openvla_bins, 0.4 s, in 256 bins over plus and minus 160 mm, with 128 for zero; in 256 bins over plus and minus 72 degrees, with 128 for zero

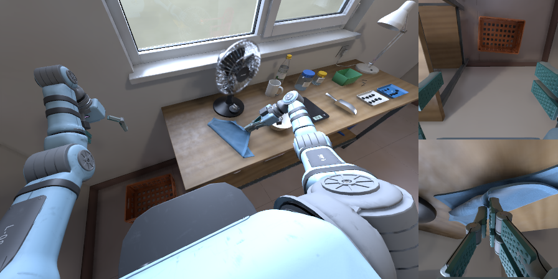R 208 -62 733, -61 44 66, -8 80 -60, 2. L -396 -19 549, 0 60 80, -93 30 -22, 120. Camera 630, 0 -59 -80

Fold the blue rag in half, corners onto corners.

124 139 97 128 118 114 0 128 128 128 128 128 128 255
